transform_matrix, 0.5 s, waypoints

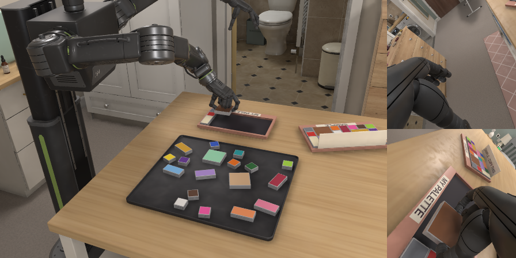R 513 64 886, 0 -1 -100, 98 -18 0, 34, tips 13 7 95, 13 71 95, 5 38 53, -8 36 47, -18 35 43. L 539 360 1091, 0 0 -100, -98 -20 0, 81, tips 13 10 103, 18 -89 104, 3 -90 105, -11 -90 102, -24 -88 86. Base. Camera 704 -1089 1496, -22 83 -50, 97 23 -5
right matrix: 0.179 0.984 -0.003 0.513 0.984 -0.179 -0.007 0.064 -0.008 -0.002 -1.000 0.886; gripper: 0.034; thumb: 0.013 0.007 0.095; index: 0.013 0.071 0.095; middle: 0.005 0.038 0.053; ring: -0.008 0.036 0.047; little: -0.018 0.035 0.043
left matrix: 0.203 -0.979 -0.002 0.539 -0.979 -0.203 0.005 0.360 -0.005 0.001 -1.000 1.091; gripper: 0.081; thumb: 0.013 0.010 0.103; index: 0.018 -0.089 0.104; middle: 0.003 -0.090 0.105; ring: -0.011 -0.090 0.102; little: -0.024 -0.088 0.086
base: 0.000 0.000 0.000

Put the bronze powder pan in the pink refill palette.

right matrix: 0.177 0.984 -0.002 0.512 0.984 -0.177 -0.003 0.065 -0.004 -0.001 -1.000 0.874; gripper: 0.019; thumb: 0.012 0.014 0.095; index: 0.013 0.064 0.094; middle: 0.005 0.037 0.053; ring: -0.008 0.035 0.048
left matrix: 0.202 -0.979 -0.001 0.539 -0.979 -0.202 0.004 0.359 -0.005 0.000 -1.000 1.091
